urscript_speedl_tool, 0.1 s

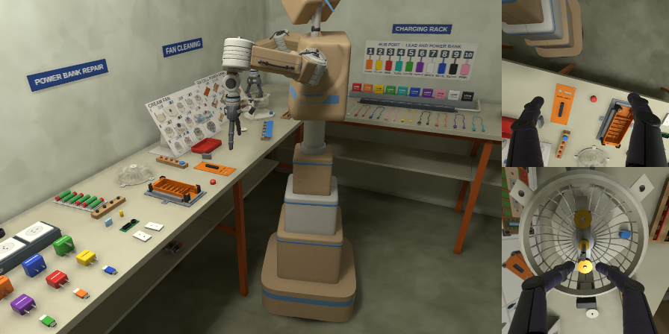R -1 617 2154, 0 100 0, 91 0 -42, 31, tips 0 -25 146, 0 23 147. L -85 538 1306, -1 100 0, -19 0 -98, 126, tips 0 75 146, 0 -74 147. Base. Camera 1587, -2 46 89, 100 4 0

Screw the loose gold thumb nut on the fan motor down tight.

speedl(in_tool([0.002, 0.003, 0.006, -0.01, 0.00, -0.64]), a=5) # right
rq_move(192) # right
set_thumb([0.000, 0.000, 0.000]) # right
set_index([0.000, 0.000, 0.000]) # right
speedl(in_tool([0.000, 0.000, 0.000, 0.00, 0.00, 0.00]), a=5) # left
rq_move(0) # left
set_thumb([0.000, 0.000, 0.000]) # left
set_index([0.000, 0.000, 0.000]) # left
set_base([0.000, 0.000, 0.00])
